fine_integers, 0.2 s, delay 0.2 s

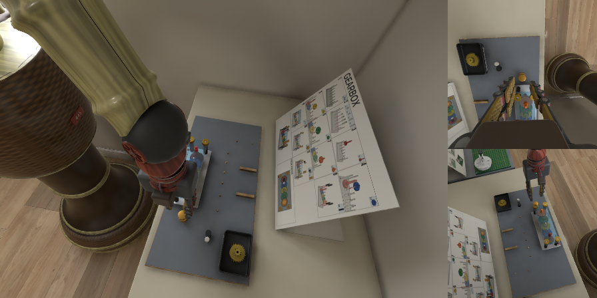R 572 -251 116, -1 1 -100, -100 8 1, 36. Base. Camera 661 -419 606, 0 57 -82, 99 8 6
57164,-25145,11571,-21337,23046,139,3591,0,0,0

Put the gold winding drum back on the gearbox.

57182,-25150,10929,-21313,23092,126,3591,-12,-5,-1
